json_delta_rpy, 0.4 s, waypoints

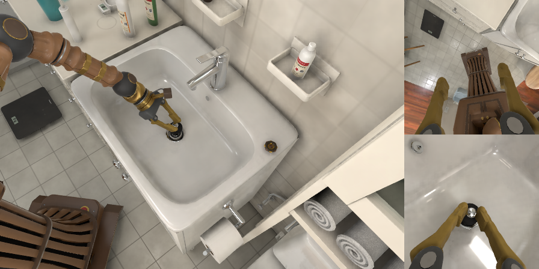R 427 -521 62, -12 -67 -74, -98 18 -1, 18. L 430 -11 418, 0 0 -100, 0 -100 0, 100. Camera -17 -640 864, 46 2 -89, 12 -99 3

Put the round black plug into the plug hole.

{"right": {"position": {"x": -0.9, "y": -0.2, "z": -3.5}, "rotation": {"roll": 0.1, "pitch": -0.1, "yaw": -0.1}, "grip": 0.01}, "left": {"position": {"x": -0.1, "y": 0.2, "z": 0.1}}}
